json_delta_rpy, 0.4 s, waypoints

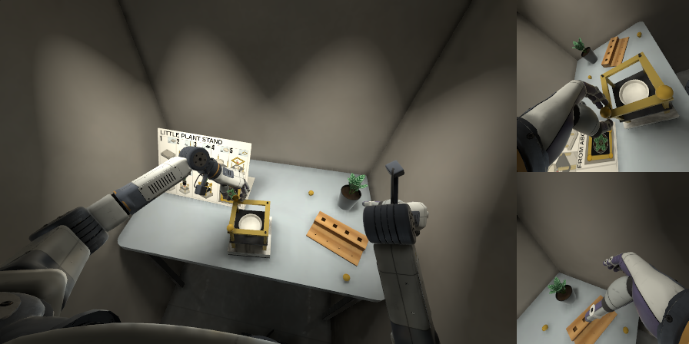R 498 -270 1161, 64 6 -76, 9 -100 0, 96, tips 15 -12 123, 21 106 124, 4 106 125, -13 107 122, -28 104 102. L 545 182 1011, 0 1 -100, -31 95 1, 30, tips 15 -25 124, 24 -70 125, 6 -70 126, -10 -41 66, -22 -39 60. Base. Camera 127 16 1647, 65 13 -75, 19 -98 0

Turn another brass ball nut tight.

{"right": {"position": {"x": -0.1, "y": -0.3, "z": -0.1}, "rotation": {"roll": 0.0, "pitch": -0.1, "yaw": 0.1}, "thumb": {"thumb_x": 0.0, "thumb_y": 0.1, "thumb_z": 0.0}, "index": {"index_x": 0.0, "index_y": -0.1, "index_z": 0.0}, "ring": {"ring_x": 0.0, "ring_y": -0.1, "ring_z": 0.0}}, "left": {"position": {"x": -1.1, "y": -1.8, "z": -0.6}, "rotation": {"roll": -0.4, "pitch": 0.0, "yaw": 47.5}, "grip": 0.32, "thumb": {"thumb_x": 0.2, "thumb_y": -0.1, "thumb_z": 0.0}, "index": {"index_x": 0.1, "index_y": -0.2, "index_z": 0.5}, "middle": {"middle_x": 0.0, "middle_y": -0.1, "middle_z": 0.0}, "ring": {"ring_x": 0.0, "ring_y": 0.0, "ring_z": 0.1}, "little": {"little_x": 0.2, "little_y": 0.1, "little_z": 0.0}}, "base": {"forward": -0.1, "left": 0.0, "turn_left": 0.0}}
